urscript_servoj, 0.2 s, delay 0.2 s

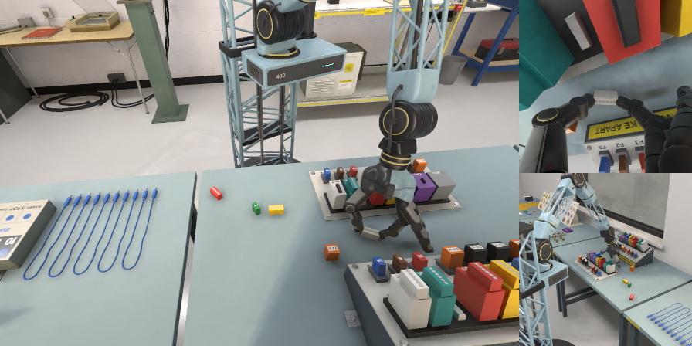R joints -10 45 -17 111 -4 13 -40, 734 -101 29, 22 -22 -95, 73 68 1, 35, tips 0 -30 175, 30 119 161, 0 28 177, -30 119 162. Torso joints 517. Camera 964 -509 585, -67 30 -68, 44 90 -3
servoj([-0.1674, 0.7852, -0.2911, 1.9301, -0.0784, 0.2209, -0.6936])
rq_move(196)
set_thumb([0.000, -0.030, 0.175])
set_index([0.030, 0.119, 0.161])
set_middle([0.000, 0.028, 0.177])
set_ring([-0.030, 0.119, 0.162])
set_torso([0.517])

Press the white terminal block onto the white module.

servoj([-0.2347, 0.6882, -0.3653, 1.9439, -0.0491, 0.3395, -0.6150])
rq_move(221)
set_thumb([0.000, 0.001, 0.163])
set_index([0.030, 0.106, 0.170])
set_middle([0.000, -0.019, 0.153])
set_ring([-0.030, 0.106, 0.171])
